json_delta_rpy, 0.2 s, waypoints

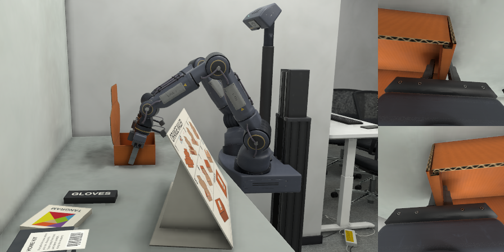R 583 -41 23, 33 1 -94, -3 100 0, 9. L 577 205 23, 34 1 -94, -3 100 0, 30. Base. Camera 453 1565 422, -8 -98 -19, -100 8 1

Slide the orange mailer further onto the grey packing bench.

{"right": {"position": {"x": 1.6, "y": 0.4, "z": -3.8}, "rotation": {"roll": 0.1, "pitch": -0.8, "yaw": -0.1}, "grip": 0.28}, "left": {"position": {"x": 1.2, "y": 0.7, "z": -3.8}, "rotation": {"roll": 0.1, "pitch": -0.4, "yaw": 0.1}}, "base": {"forward": -0.1, "left": 0.1, "turn_left": 0.0}}
